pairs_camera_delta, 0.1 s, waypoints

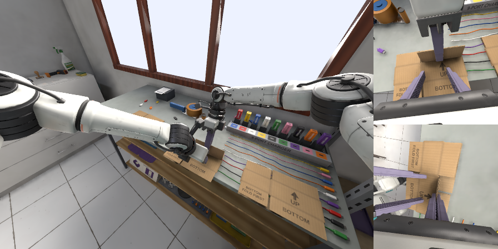R 93 119 585, -15 90 40, 52 -27 81, 2. L 47 142 556, 28 42 86, 84 33 -43, 70. Base. Head -7 38. Camera 478, 0 -79 -61

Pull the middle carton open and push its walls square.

R: position x=+3 y=+0 z=+4 rotation rx=+0.5 ry=+0.6 rz=+0.0 grip=-2 | L: position x=-20 y=-14 z=+2 rotation rx=-0.4 ry=+0.4 rz=+0.5 grip=-40 | base forward=+0 left=+0 turn_left=+0.0 | head pan=+0.2 tilt=+0.0
